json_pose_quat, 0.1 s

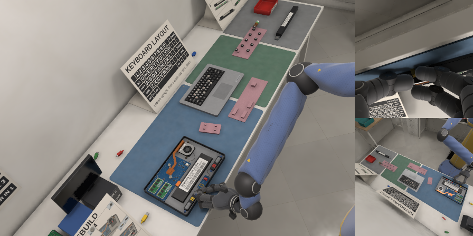R 619 279 18, 83 18 -54, -3 96 27, 0, tips 0 -12 158, 15 11 160, -15 7 158. Base. Camera 89 583 1239, 58 -28 -77, -58 -80 -14
{"arm": {"position": [0.619, 0.279, 0.018], "rotation": [0.464, 0.049, 0.875, 0.126], "gripper": 0.000, "thumb": [0.000, -0.012, 0.158], "index": [0.015, 0.011, 0.160], "middle": [-0.015, 0.007, 0.158]}, "base": [0.000, 0.000, 0.000]}

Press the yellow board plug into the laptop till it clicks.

{"arm": {"position": [0.618, 0.279, 0.019], "thumb": [0.000, -0.009, 0.156], "index": [0.015, 0.007, 0.158], "middle": [-0.015, 0.006, 0.158]}}
